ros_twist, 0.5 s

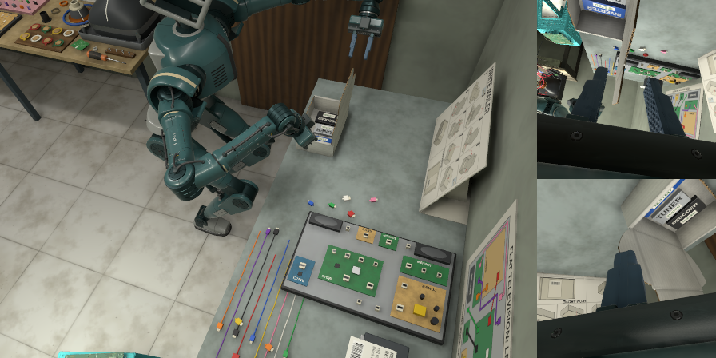R 465 -209 916, 31 46 -83, -69 71 14, 0. L 561 150 957, -9 -76 -64, 99 -12 1, 40. Base. Camera 606 -1031 1876, -20 55 -81, 97 24 -7

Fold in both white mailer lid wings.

right_twist: {linear: {x: 0.121, y: 0.007, z: -0.002}, angular: {x: 0.20, y: -0.26, z: 0.64}}
right_gripper: {position: 0.000}
left_twist: {linear: {x: -0.018, y: -0.160, z: -0.135}, angular: {x: 0.00, y: 0.00, z: 0.01}}
left_gripper: {position: 0.040}
cmd_vel: {linear: {x: 0.000, y: 0.000}, angular: {z: 0.000}}
